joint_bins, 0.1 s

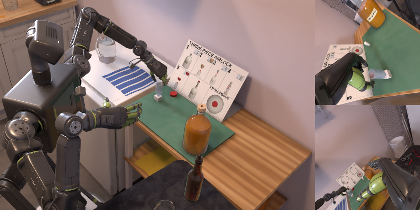R joints 65 34 -12 131 -100 83 -79, 366 -57 495, -7 95 -32, 100 7 -1, 96, tips 15 -12 123, 21 106 124, 4 106 125, -13 107 122, -28 104 102. L joints 47 114 -73 110 103 -22 -33, 338 562 137, 11 28 -95, -94 34 -1, 32, tips 14 -14 124, 15 -78 125, 6 -43 74, -10 -41 66, -21 -39 59. Torso joints 471. Base. Camera 695 -887 1266, -18 73 -66, 96 29 5

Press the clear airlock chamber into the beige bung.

128 128 128 128 128 128 128 255 128 128 128 128 128 128 128 128 128 128 128 128 128 128 128 127 126 126 127 126 131 129 70 129 125 128 129 132 128 128 128 128 128 128 128 128 128 128 128 128 128 128
